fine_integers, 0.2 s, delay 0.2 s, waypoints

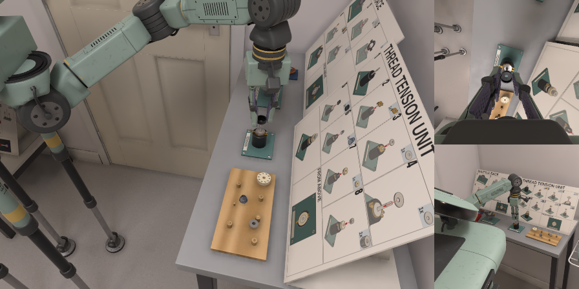R 757 -62 101, 0 0 -100, 100 -2 0, 23. Camera 642 -589 529, 1 71 -70, 100 -4 -2
75728,-6174,10135,22362,22017,-24,2330

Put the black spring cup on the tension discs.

75944,-5776,9735,22369,22012,45,1803
